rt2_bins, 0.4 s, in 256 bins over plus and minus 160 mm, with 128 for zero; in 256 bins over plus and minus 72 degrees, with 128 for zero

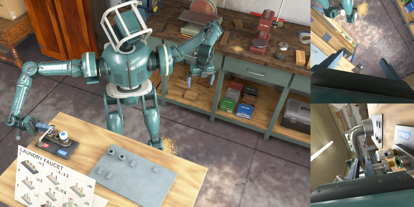R 343 -460 159, 40 92 0, -1 0 -100, 17. L 310 354 325, 0 0 -100, 0 100 0, 110. Base. Camera 1415 -59 1384, -68 11 -72, 16 99 -1

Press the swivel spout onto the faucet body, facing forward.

0 128 128 121 129 128 128 255 128 128 128 128 128 128 0 128 128 128
